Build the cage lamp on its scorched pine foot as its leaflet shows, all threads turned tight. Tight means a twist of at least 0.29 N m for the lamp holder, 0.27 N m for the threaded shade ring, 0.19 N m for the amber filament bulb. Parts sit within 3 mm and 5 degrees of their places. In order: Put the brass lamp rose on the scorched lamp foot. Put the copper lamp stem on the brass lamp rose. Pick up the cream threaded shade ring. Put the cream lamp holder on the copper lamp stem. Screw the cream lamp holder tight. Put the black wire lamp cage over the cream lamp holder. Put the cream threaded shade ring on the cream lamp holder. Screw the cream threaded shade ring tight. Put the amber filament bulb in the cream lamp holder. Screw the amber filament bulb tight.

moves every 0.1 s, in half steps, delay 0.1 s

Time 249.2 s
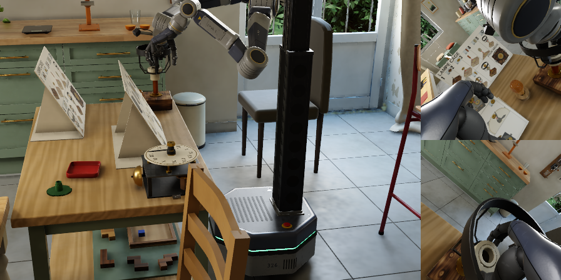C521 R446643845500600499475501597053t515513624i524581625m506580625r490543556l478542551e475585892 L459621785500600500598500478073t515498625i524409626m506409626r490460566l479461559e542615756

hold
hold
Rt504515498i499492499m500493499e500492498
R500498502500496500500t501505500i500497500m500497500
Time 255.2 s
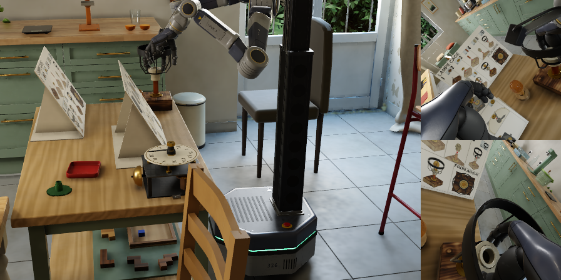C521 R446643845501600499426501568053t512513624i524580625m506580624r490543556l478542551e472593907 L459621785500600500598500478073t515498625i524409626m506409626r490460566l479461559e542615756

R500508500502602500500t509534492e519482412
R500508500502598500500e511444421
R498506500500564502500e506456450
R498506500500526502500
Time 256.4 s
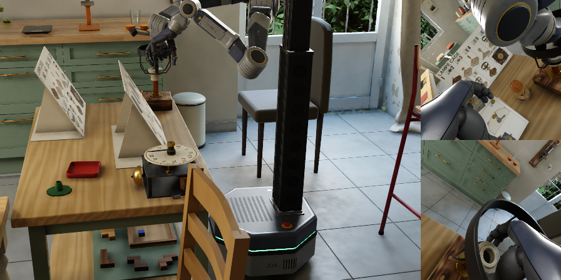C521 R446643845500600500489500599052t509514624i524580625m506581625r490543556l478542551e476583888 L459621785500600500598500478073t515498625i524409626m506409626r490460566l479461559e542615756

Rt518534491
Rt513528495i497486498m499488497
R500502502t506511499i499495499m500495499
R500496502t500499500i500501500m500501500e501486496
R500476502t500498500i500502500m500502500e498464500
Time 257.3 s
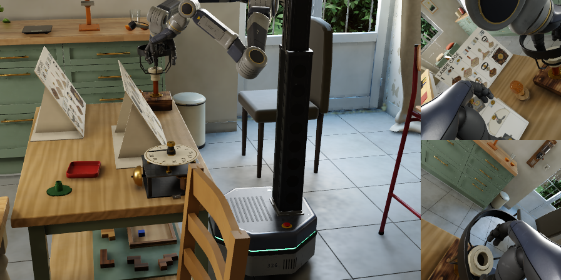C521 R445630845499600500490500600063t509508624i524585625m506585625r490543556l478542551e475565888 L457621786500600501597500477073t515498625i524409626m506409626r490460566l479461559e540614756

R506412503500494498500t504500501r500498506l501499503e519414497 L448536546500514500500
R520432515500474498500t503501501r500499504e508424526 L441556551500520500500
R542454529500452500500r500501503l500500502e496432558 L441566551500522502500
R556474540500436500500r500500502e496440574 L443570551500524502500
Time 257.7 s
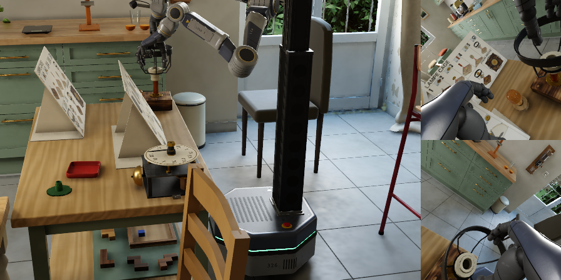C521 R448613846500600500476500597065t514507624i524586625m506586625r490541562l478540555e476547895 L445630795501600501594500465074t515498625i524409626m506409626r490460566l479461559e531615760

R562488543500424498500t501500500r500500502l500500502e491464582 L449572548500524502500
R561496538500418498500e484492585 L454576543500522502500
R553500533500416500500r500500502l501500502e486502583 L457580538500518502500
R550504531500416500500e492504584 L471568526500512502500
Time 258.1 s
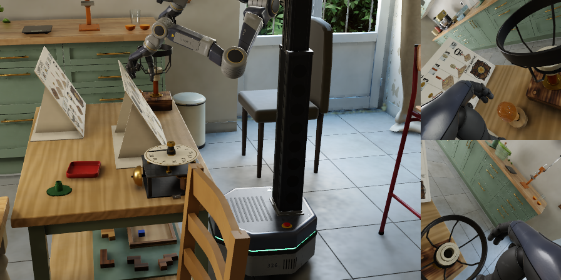C521 R461611855500600499426500568065t515507625i524586625m506586625r490541564l478540557e474542913 L434646805501600501586500450074t515498625i524409626m506409626r490460566l479461559e524618766

R550508531500416498500r500499501e492520588 L488550512
R553510533500416500500l500499501e496520595 L497528504500502502500
R557512536500416500500e499536601 L502508502
R559520538500420500500e507546605
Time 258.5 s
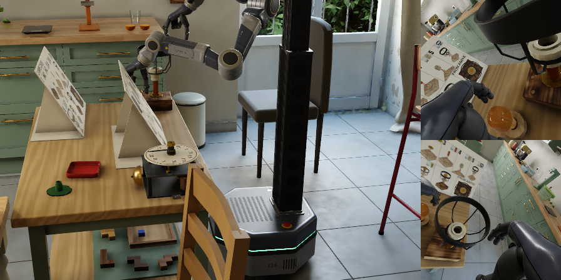C521 R472613861500600500400500509065t515507625i524586625m506586625r490540566l478539559e473546934 L431656808500600500584500446074t515498625i524409626m506409626r490460566l479461559e524620768

R559530538500426500500e517540604
R548534530500442498500e520532584
R531532519500460498500e519524558
R515522509500478500500
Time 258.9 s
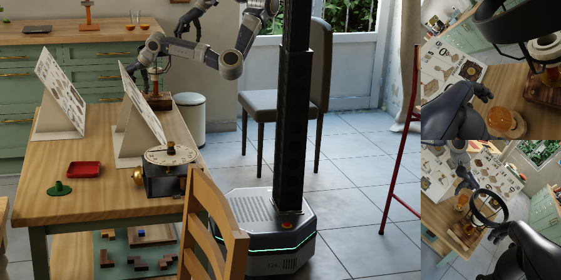C521 R483619868501600500409500459065t515507625i524586625m506586625r490540566l478539559e477553952 L431656808500600500584500446074t515498625i524409626m506409626r490460566l479461559e524620768

R506508503
hold
hold
L502514502t500498500i500502500m500502500
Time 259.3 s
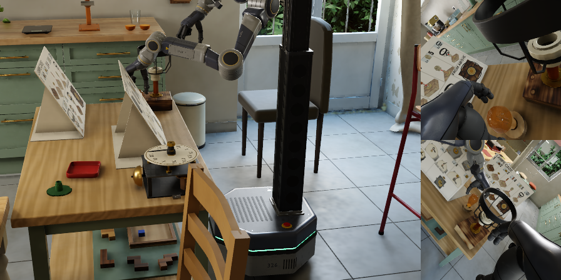C521 R484621869500600500411500454065t515507625i524586625m506586625r490540566l478539559e478554953 L431656808500600500584500446074t515498625i524409626m506409626r490460566l479461559e524620768

L502530502t500496500i500504500m500505500
L502534502t500496500i500504500
L502528500t500496500i500504500m500505500
L504516501t500496500i500504500m500505500
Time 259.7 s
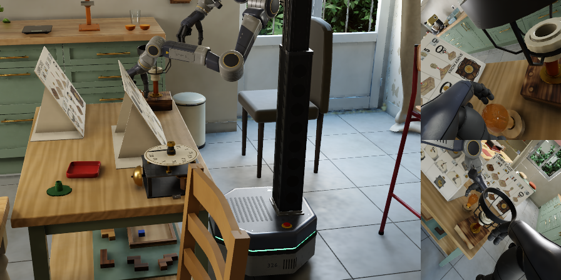C521 R484621869501600500411500454065t515507625i524586625m506586625r490540566l478539559e478554953 L431662808500600500584500446066t515494625i524413626m506413626r490460566l479461559e525623770

Lt500496500i500504500m500505500
Lt500496500i500505500m500505500
Lt500496500i500505500m500506500
Lt500496500i500505500m500506500
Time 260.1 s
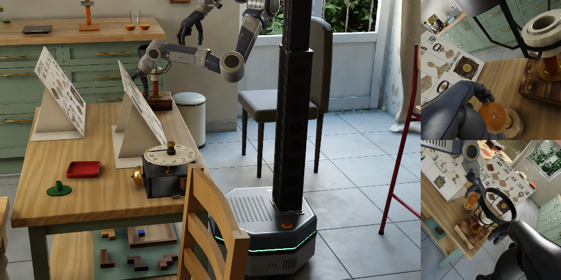C521 R484621869500600500411500454065t515507625i524586625m506586625r490540566l478539559e478554953 L431663808500600500584500446055t515489625i524418626m506419626r490460566l479461559e525623770

Lt500496500i500505500m500506500
Lt500501500i500505500m500501500
Li500505500m500500499
Lt500499500i500501500m500502499
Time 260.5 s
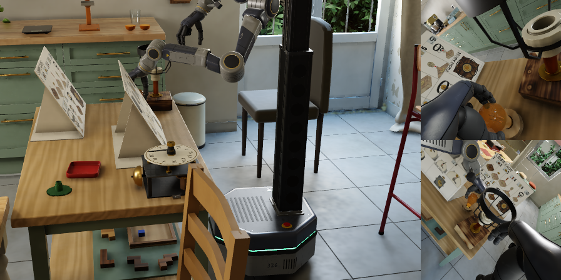C521 R484621869500600500411500454065t515507625i524586625m506586625r490540566l478539559e478554953 L431663808500600500584500446050t515489625i524424626m506423626r490460566l479461559e525623770

L502496500t501489499i499503499m500506498r500500499
L502478500t501480498i499506499m500509498r500500497l501500498
L502454500t501476496i499510498m500511497
L502430502500494498500r500500497l501499497
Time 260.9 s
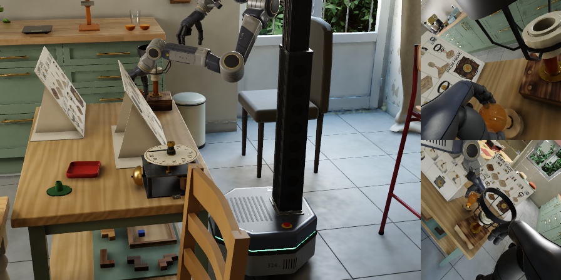C521 R483621869501600500411500454065t515507625i524586625m506586625r490540566l478539559e478554953 L431660808500600500584500446047t515487625i524425625m506424625r490460565l479461558e524622769

L502410502500486498500t501477496i499512498m500513497r500500497e479464480
L503400505500484500500r500500497l500500498e477460480
L503398505500482500500i499511498r500500497l500500498e472458483
L505398509500478500500
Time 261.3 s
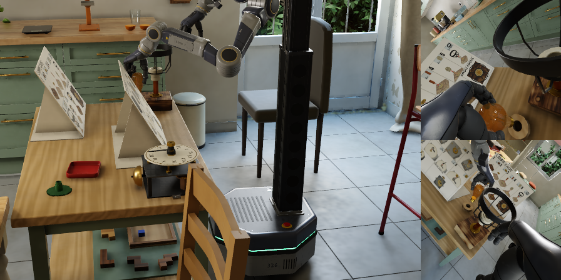C521 R484621869500600500411500454065t515507625i524586625m506586625r490540566l478539559e478554953 L431640808500600501589500455046t515487625i524426625m507425625r490460561l479461555e520614765

L507398509498474500500r500499497l500499498
L508398513500472500500
L507398517500470500500e458442497
L509400522500468500500r500499498l500499498e453434502
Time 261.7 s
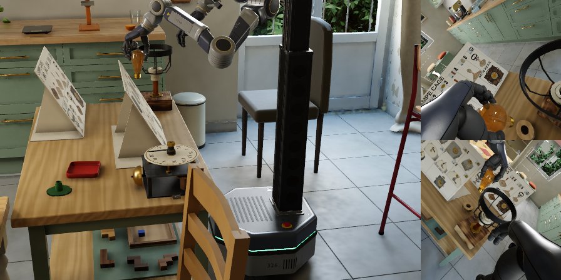C521 R484621869501600500411500454065t515507625i524586625m506586625r490540566l478539559e478554953 L432618811500600501596500474046t515487625i524426625m507425625r490459558l479460553e512603764

L512400524500468500500e450432510
L515402533500468498500e448430518
L519408542500468498500r499499499l500499499
L524418553500470500500
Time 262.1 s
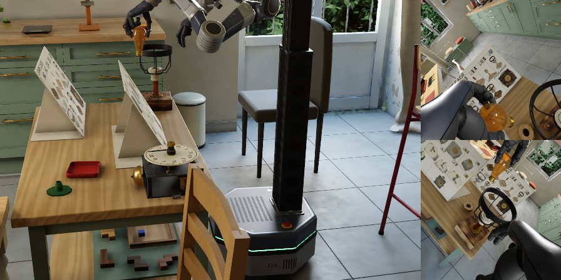C521 R483621869500600500411500454065t515507625i524586625m506586625r490540566l478539559e478554953 L435594818500600501600500502046t515487625i524426625m507425625r490458556l478458551e501587768

L528430565500474500500e458414534
L534458579498476500500e469402525
L539488585500478500500e476408533
L535522581500482500500e483432532
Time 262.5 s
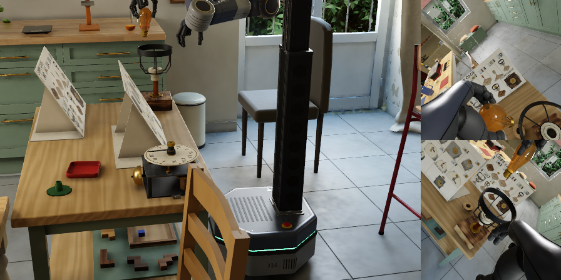C521 R483621869501600500411500454065t515507625i524586625m506586625r490540566l478539559e478554953 L441584832500600500598500518046t515487625i524426625m507425625r490458556l478458551e493568775

L530544566500484500500e490446525
L520548540502490498500e498464512
L510538516502494498500e502480502
L504520503e502492498
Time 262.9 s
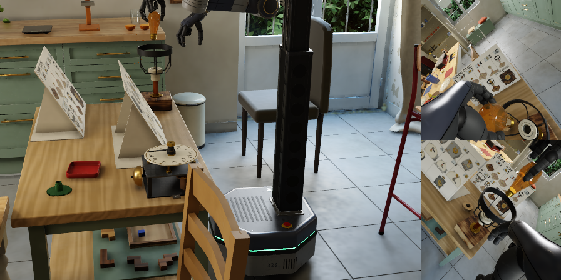C521 R483621869500600500411500454065t515507625i524586625m506586625r490540566l478539559e478554953 L446594844500600500596500529046t515487625i524426625m507425625r490458556l478458551e492559778

Le503496496
hold
hold
L506512501500494500500
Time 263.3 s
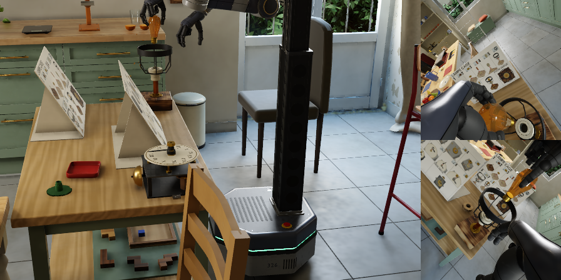C521 R484621869501600500411500454065t515507625i524586625m506586625r490540566l478539559e478554953 L446595844500600500596499529046t515487625i524426625m507425625r490458556l478458551e492559778

L508526501500484500500t502478496m499512497r500499500
L506538501500474502500e491496517
L502542500500468502500e490486523
L502544500500466500500t501479496i499509498m500511497e489482529
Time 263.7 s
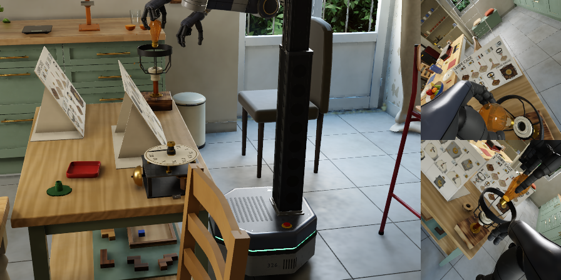C521 R483621869500600500411500454065t515507625i524586625m506586625r490540566l478539559e478554953 L446601845500600500590500543046t516487625i524426625m506425625r490457556l478458551e491558781

L502546500500466500500e489484533
L502546500500464500500t501479497e486490534
L502546500500464500500i499509499e486494534
L502542500500468500500e487504532
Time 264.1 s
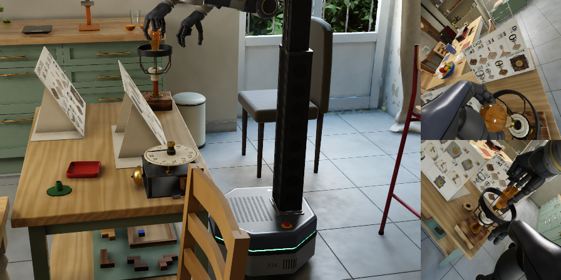C521 R483621869500600500411500454065t515507625i524586625m506586625r490540566l478539559e478554953 L446612845500600500575500566046t516487624i524426625m506425625r490457556l478458551e488556788

L502536500500474500500e489504527
L502528500500482500500e492500521
L502522500500490500500e495498515
L502518500e497502508
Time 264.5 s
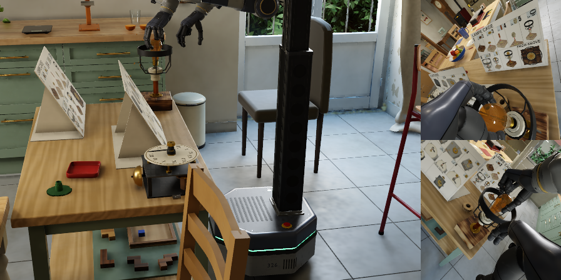C521 R483621869500600500411500454065t515507625i524586625m506586625r490540566l478539559e478554953 L446620845500600500562500578046t516487624i524426625m506425625r490457556l478458551e486556793

L502516498
L501514496
L501514496500508500500
L501508496500544500500
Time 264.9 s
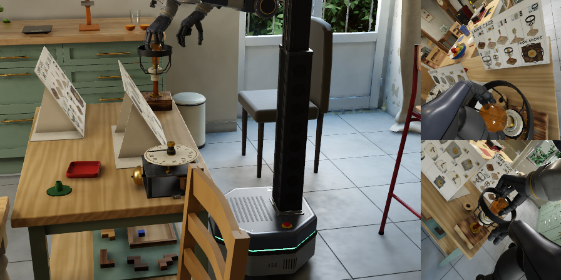C521 R484621869500600500411500454065t515507625i524586625m506586625r490540566l478539559e478554953 L446624844500600500564500577046t516486624i524425626m506425625r490457556l478458551e486557792

L504506499500584500500
L506504501500604500500t500481497
L506504501500606500500e552506409
L506504499500604500500
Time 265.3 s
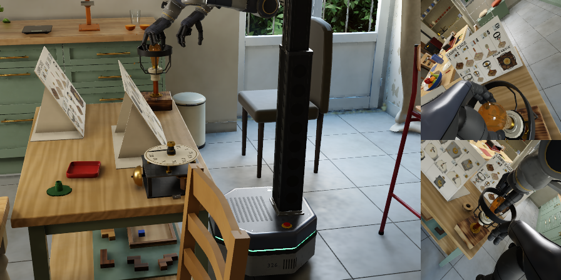C521 R484621869500600500411500454065t515507625i524586625m506586625r490540566l478539559e478554953 L445624844500600500596500527046t516486624i524425626m506425625r490457556l478458551e495557775

L506504499500600500500e555512428
L506504499500590500500
L506504499500578500500
L505502497502572500500
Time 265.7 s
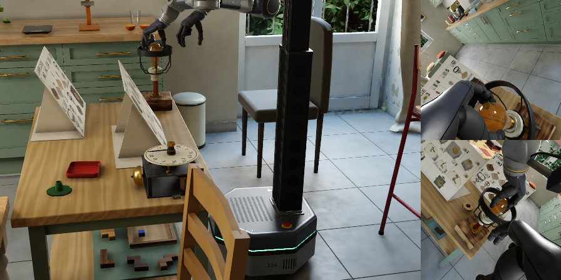C521 R484621869501600500411500454065t515507625i524586625m506586625r490540566l478539559e478554953 L446624845501600499591499458046t516486624i524425626m506425625r490457556l478458551e504560763

L505502497502572500500
L505504497500572500500e506548489
L503504496500572500500t498481497e493542503
L503504496500578500500
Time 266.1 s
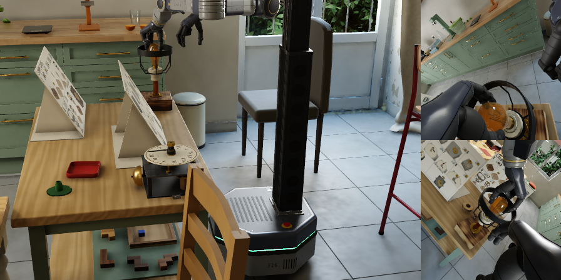C521 R484621869501600500411500454065t515507625i524586625m506586625r490540566l478539559e478554953 L446624845501600500556499417046t516486624i524425626m506425625r490457556l478458551e505569760

L503504496500588500500e468554533
L501504496500596500500
L501504496500602500500e444520570
L501504496500606500500
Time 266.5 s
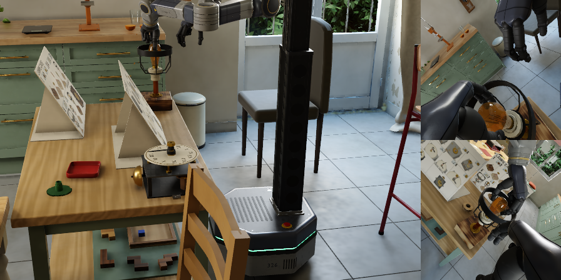C521 R484621869500600500411500454065t515507625i524586625m506586625r490540566l478539559e478554953 L446624845500600500492500400046t515486624i524425626m506424625r490457556l478458551e496577771

L501504496500606500500e439494597
L501502496500582500500
L501502496500540500500
hold
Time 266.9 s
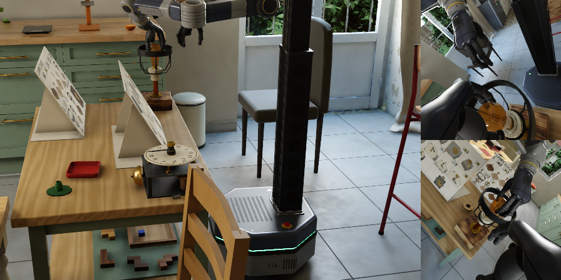C521 R484621869500600500411500454065t515507625i524586625m506586625r490540566l478539559e478554953 L446624845500600500433500426046t515486624i524425626m506424625r490457556l478458551e488576785

hold
hold
Lt500491499i499505499m500506498
L498500498500498500500t501500500i500500501m500501500
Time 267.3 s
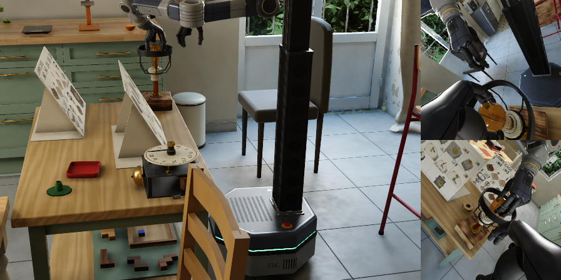C521 R484621869500600500411500454065t515507625i524586625m506586625r490540566l478539559e478554953 L446624844500600500432500427046t515486624i524425626m506424625r490457556l478458551e487576786

L498498498500486500500t500502500i500499500m500499500
L500496498500466502500t500503500i500498500m500498500
L500496498500436502500t500504500i500497499m500497500e533504438
L502496498500412500500t500505500i499492500m500493500r500501502l500501501
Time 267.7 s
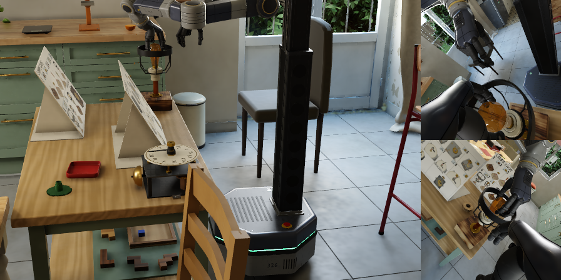C521 R483621869501600500411500454065t515507625i524586625m506586625r490540566l478539559e478554953 L446624844500600499454499411053t515489624i525421626m506420626r490457556l478458551e491577778

L503496496500402500500t500502500i499493499r500502505l501503503e554496422
L504494499502400502500m500497499r500501504l500502504
L504494501502406502500i500500499r500503504l501501506e550468441
L504496503502412500500i500501500r500502504e537440462
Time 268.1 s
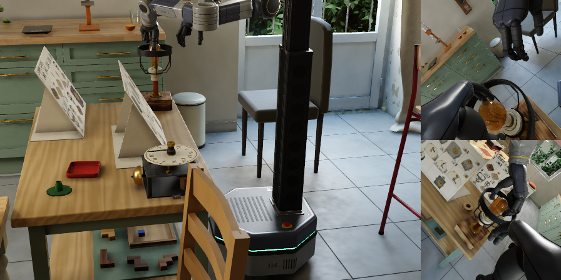C521 R484621869500600500411500454065t515507625i524586625m506586625r490540566l478539559e478554953 L446624844501600499533499406061t515491624i524415625m506416625r490460562l478460556e503573763

L502496502502420500500l501500504e526420480
L502498502502428502500r500500502l500500502
L504498503500434500500r500500502
L504496503500436500500e495446519
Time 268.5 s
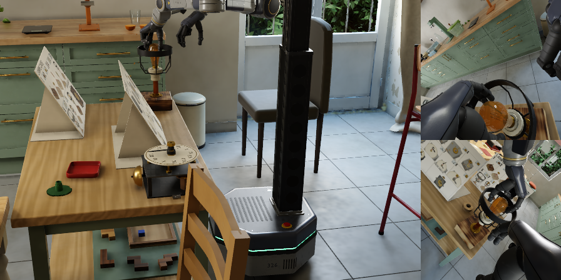C521 R484621869501600500411500454065t515507625i524586625m506586625r490540566l478539559e478554953 L446623844500600500573499432060t515491624i524415625m506416625r490460565l478460559e506556762

L504498501500434500500r500499501e486472522
L502500500500432500500r500499501
L500498502502424500500l501501501
L502498502502414500500e458482558
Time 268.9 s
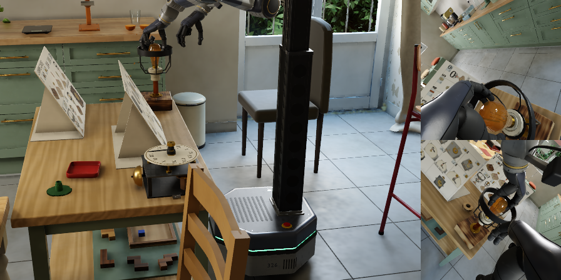C521 R484621869500600500411500454065t515507625i524586625m506586625r490540566l478539559e478554953 L446623844501600500598500478060t515491624i524415625m506416625r490460566l479461559e502550768

L502498500500406500500
L502496500498400500500e447494587
L502498502498398500500
L502498502498398500500e455512590
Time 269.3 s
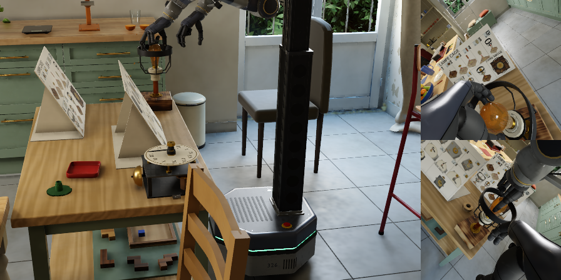C521 R484621869501600500411500454065t515507625i524586625m506586625r490540566l478539559e478554953 L445623844499600501587500550060t515491624i524415625m506416625r490460566l479461560e491549785

L504498501500418498500
L506500499500458498500
hold
hold
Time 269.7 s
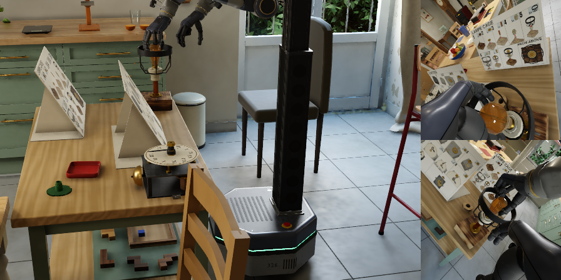C521 R483621869501600500411500454065t515507625i524586625m506586625r490540566l478539559e478554953 L446623844500600501562500578060t515491624i524415625m506416625r490460566l479461560e487551794

hold
hold
Lt500496500i500504500m500503500
L502502500t500488500i500512500m500511500
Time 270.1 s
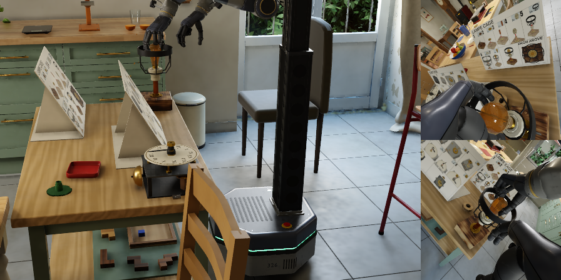C521 R483621869501600500411500454065t515507625i524586625m506586625r490540566l478539559e478554953 L446623844500600501562500578056t515489624i524418625m506417625r490460566l479461560e487551794

Lt500488500i500512500m500512500
Lt500499500i500500501m500500501
L502502498500506500500t501492499i499501500m500500499r500500498l500499498
L502504500500518500500t501485498i499505499m500503498r500500497l500500497
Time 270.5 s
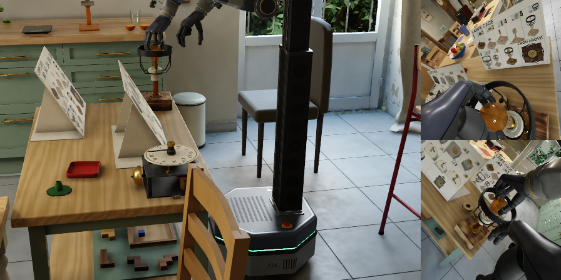C521 R484621869500600500411500454065t515507625i524586625m506586625r490540566l478539559e478554953 L446623844500600501564500577049t515486624i524421626m506421625r490460566l479461559e487551794

L502504498500550500500t501482497i499508498m500507498e516488462
L500504498500586500500r500500497l501500497
L501504496500602500500t501481497i499510499m500509499r500500497e545490414
L503502496500604500500l501499498
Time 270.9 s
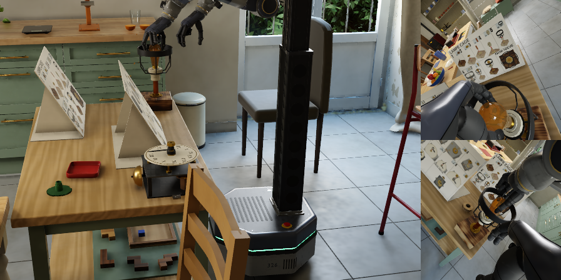C521 R484621869500600500411500454065t515507625i524586625m506586625r490540566l478539559e478554953 L446623844501600500597499523047t516484624i523422625m506422625r490460561l479461555e493549781

L502504498500600502500r500500497l500500498e552508417
L502504498502596500500e549506435
L504504499502586500500r500499497l500500498e540506452
L502504498502574502500
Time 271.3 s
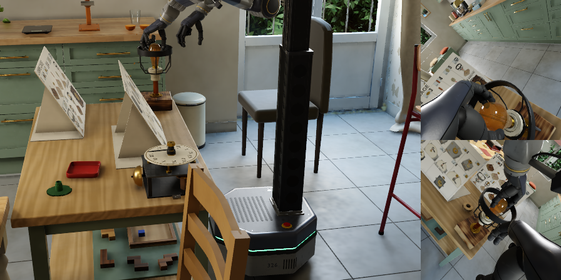C521 R484621869501600500411500454065t515507625i524586625m506586625r490540566l478539559e478554953 L446624844501600500593499462047t516484624i523422625m506422625r490460559l479461553e504549767

L502502498502568500500
L502502498500566500500t499481496r500499498l500499499
L502504498500566502500e499592480
L502504498500568500500
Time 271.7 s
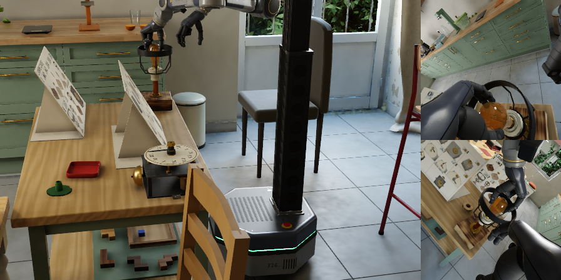C521 R484621869500600500411500454065t515507625i524586625m506586625r490540566l478539559e478554953 L446624844500600499563500422046t515484624i523422625m506422625r490458557l479460552e506562760

L500504498500574500500t499481497r499499499l500499499
L500504498500586500500
L502504498500594498500e455546549
L502504498500600498500
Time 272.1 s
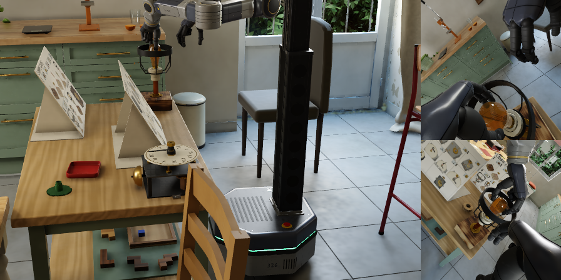C521 R484621869500600500411500454065t515507625i524586625m506586625r490540566l478539559e478554953 L446624844500600500505500400046t515484624i523422626m506422625r490458556l478459551e500576766

L500504498500604500500e440508581
L502504498500606500500
L502504500500590500500
L502504500500548500500
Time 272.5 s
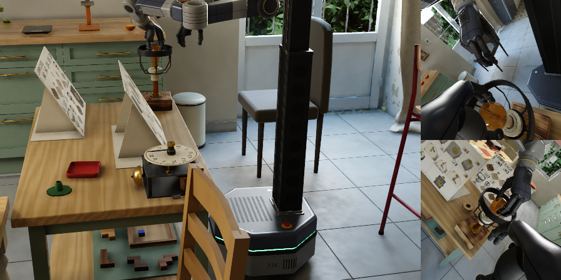C521 R484621869500600500411500454065t515507625i524586625m506586625r490540566l478539559e478554953 L446624844500600500436500423046t515483624i523422626m506422625r490458556l478459551e488577784

L502504498498514500500
hold
hold
L502502500t500489498i500506499m500506498
L502500500500498500500t500498500i500501500m500501500e498492502
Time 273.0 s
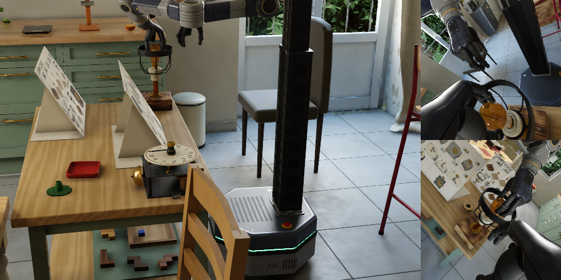C521 R484621869500600500411500454065t515507625i524586625m506586625r490540566l478539559e478554953 L446624844500600500432500427047t514484624i524422626m506422625r490458556l478459551e487576786

L502498498500486500500t500501500i500499500m500499500
L502496498500466500500t500502500i500497500m500497500
L502498500500436500500t500503500i500496500m500497500
L502498498500412502500t501506500i499495500m500495500r500501501l500501501e548502421
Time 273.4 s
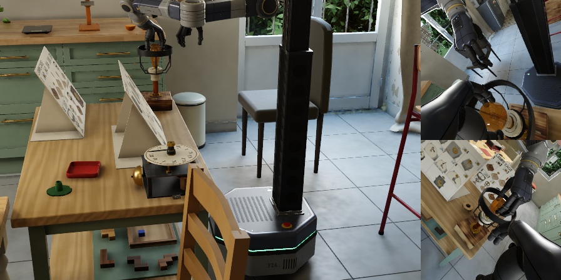C521 R483621869501600500411500454065t515507625i524586625m506586625r490540566l478539559e478554953 L446623844500600499447500415051t514486624i524419626m506419625r490458556l478459551e491577778

L504498499500402502500i500497500m500497500r501503503l501502503
L504496499502400500500t501503500r500501506l501502505e556484428
L502496500502406500500r500501505l501501503
L502498502502412500500l500500502e536440463
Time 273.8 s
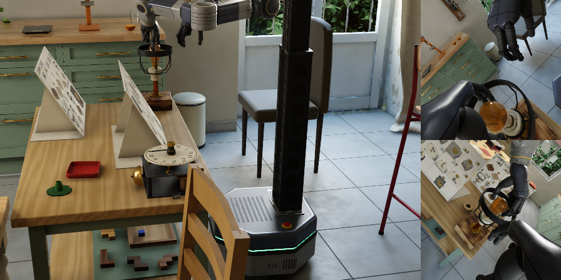C521 R484621869501600500411500454065t515507625i524586625m506586625r490540566l478539559e478554953 L446623844501600499526499403060t515491624i524416626m506416625r490460561l479461555e503573763

L504498503502422500500r500500502l500500502
L504498501500430500500r500500502e512416502
L502500502500434500500r500500502
L502498502500434500500r500500502l500500502e494444521
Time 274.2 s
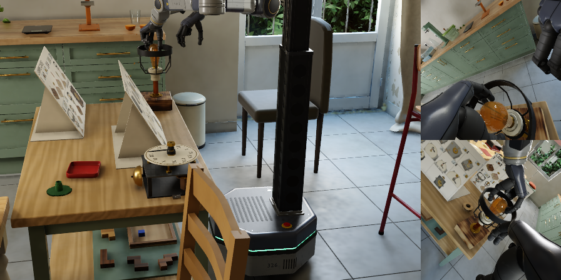C521 R484621869501600500411500454065t515507625i524586625m506586625r490540566l478539559e478554953 L446623844501600500573499432060t515491624i524416626m506416625r490460564l478461557e506554762

L504498503500434500500r500500502e485492518
L502498500500432500500r500500502e477514518
L502498500500424500500l501500501
L502500500500414500500
